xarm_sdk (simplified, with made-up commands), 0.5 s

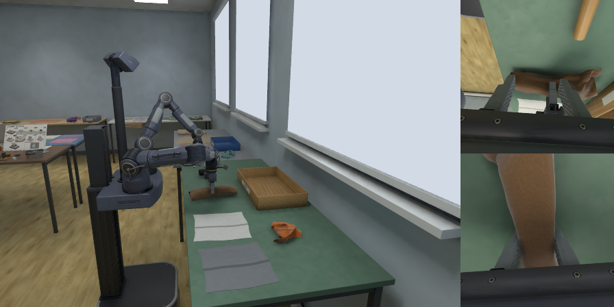R 474 -39 49, 0 0 -100, 2 -100 0, 42. L 414 156 151, 1 -52 -85, 100 3 0, 61. Base. Camera 312 -1622 688, 17 95 -25, 99 -17 0
right.set_servo_cartesian([473.6, -39.1, 48.9, -179.8, 0.1, 1.0])
right.set_gripper_position(324)
left.set_servo_cartesian([414.3, 156.0, 151.0, 179.9, 31.4, 91.4])
left.set_gripper_position(468)
base.move(0.0, 0.0, 0.0)

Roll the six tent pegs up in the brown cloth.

right.set_servo_cartesian([473.2, -17.0, 35.7, -179.8, 0.0, 0.9])
right.set_gripper_position(286)
left.set_servo_cartesian([414.3, 156.0, 150.9, 179.9, 31.4, 91.4])
base.move(0.0, -0.1, 0.0)
